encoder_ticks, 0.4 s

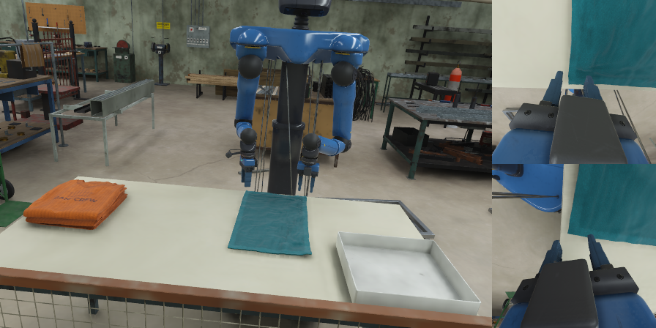R joints -9 -36 136 0 -96 -100, 229 -191 59, 7 1 -100, 94 32 7, 52. L joints -36 -20 129 -1 -107 26, 269 87 70, 4 0 -100, -16 -99 -1, 43. Torso joints 713. Base. Camera 1819 -109 736, -94 -5 -35, -8 99 6
1944,1637,3598,2049,955,915,52,1642,1817,3521,2032,828,2345,43,713,0,0,2048

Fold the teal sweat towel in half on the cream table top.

1907,1664,3579,2042,925,1048,47,1642,1816,3515,2039,825,1963,43,713,0,0,2048
